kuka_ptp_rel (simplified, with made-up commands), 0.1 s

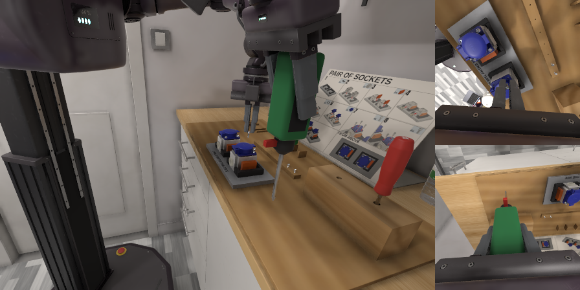R joints 118 48 -110 104 -68 9 118, 554 -181 257, 30 17 -94, -49 87 0, 42. L joints 101 27 -109 95 -70 10 64, 492 82 126, 0 -8 -100, 100 -8 0, 6. Torso joints 837. Base. Camera 512 -476 317, -17 90 -41, 98 21 5

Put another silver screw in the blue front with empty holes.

R: GRIP(31.9)
L: PTP_REL {A1 -0.07, A2 -0.03, A3 -0.03, A4 -0.09, A5 0.05, A6 -0.04, A7 -0.05}
L: GRIP(0.0)
